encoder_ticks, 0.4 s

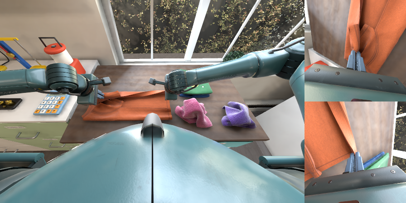R joints 92 30 -111 117 -132 73 9, 467 -80 824, 54 2 -84, 84 1 54, 4. L joints 97 67 -108 136 -121 73 -14, 401 242 863, 43 1 -90, -90 -2 -43, 4. Torso joints 320. Base. Head 0 54. Camera 102 0 1237, 58 0 -81, 0 -100 0
3096,2386,783,3383,545,2874,2149,4,3149,2814,822,3594,668,2876,1887,4,320,0,0,2048,2049,2667

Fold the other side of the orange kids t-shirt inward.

3070,2383,758,3414,436,2900,2214,0,3078,2834,784,3646,503,2856,1966,0,320,0,0,2048,2049,2667
